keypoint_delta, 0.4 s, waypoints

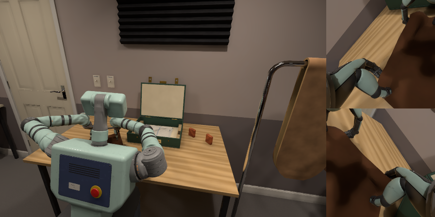R -355 677 1079, 2 100 -8, -21 9 97, 37, tips 12 14 104, 18 64 105, 3 64 105. L -540 675 1072, -2 98 -17, -14 -18 -97, 38, tips 13 -14 104, 17 -65 105, 3 -64 105. Base. Camera 703, 0 37 93, 100 -1 0

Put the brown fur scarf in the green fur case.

R508428467491506514501494535t500494500i500505500m500505500 L498427489497509518512496537t500506500i500495500m500495500 B500500500
